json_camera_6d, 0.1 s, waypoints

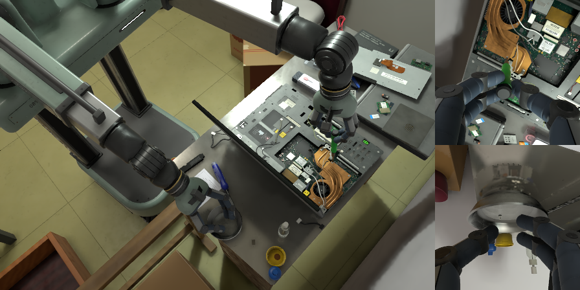R 16 189 802, 68 62 39, 50 -78 38, 20, tips 0 -19 146, 12 18 147, -12 18 147. L 279 -27 775, 26 57 78, -86 -23 46, 6, tips 0 11 146, 12 -11 146, -12 -13 146. Camera 828, -10 -48 -87
{"right": {"position": [0.016, 0.189, 0.802], "rotation": [-0.545, 0.063, 0.836, 0.496, -0.780, 0.382], "gripper": 0.020, "thumb": [0.000, -0.019, 0.146], "index": [0.012, 0.018, 0.147], "middle": [-0.012, 0.018, 0.147]}, "left": {"position": [0.279, -0.027, 0.775], "rotation": [-0.444, 0.787, -0.428, -0.857, -0.234, 0.460], "gripper": 0.006, "thumb": [0.000, 0.011, 0.146], "index": [0.012, -0.011, 0.146], "middle": [-0.012, -0.013, 0.146]}}

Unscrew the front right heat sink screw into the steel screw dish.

{"right": {"position": [0.016, 0.189, 0.802], "rotation": [-0.545, 0.063, 0.836, 0.496, -0.780, 0.381], "gripper": 0.020, "thumb": [0.000, -0.019, 0.146], "index": [0.012, 0.019, 0.147], "middle": [-0.012, 0.018, 0.147]}, "left": {"position": [0.283, -0.024, 0.774], "rotation": [-0.888, 0.458, -0.033, -0.376, -0.683, 0.627], "gripper": 0.000, "thumb": [0.000, -0.004, 0.139], "index": [0.012, -0.001, 0.142], "middle": [-0.012, 0.000, 0.141]}}
